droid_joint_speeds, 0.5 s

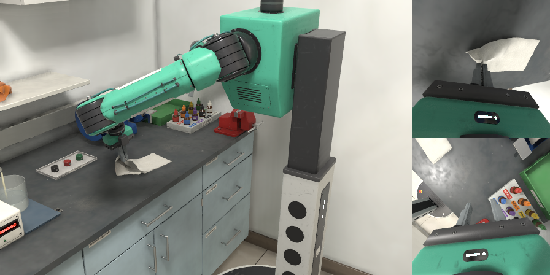R joints 61 60 -73 101 80 -71 -22, 590 -317 222, 12 23 -97, 87 -49 -1, 45. L joints 61 36 -89 86 76 -65 38, 581 149 75, -4 -20 -98, -22 -95 21, 3. Torso joints 799. Base. Camera -520 1298 832, 49 -78 -39, -85 -53 1

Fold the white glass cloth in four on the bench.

[0.00, 0.00, 0.00, 0.00, 0.00, 0.00, 0.00, 0.59, -0.02, 0.00, 0.00, -0.03, 0.00, 0.02, -0.03, 0.95, 0.000, 0.000, 0.000, 0.000]
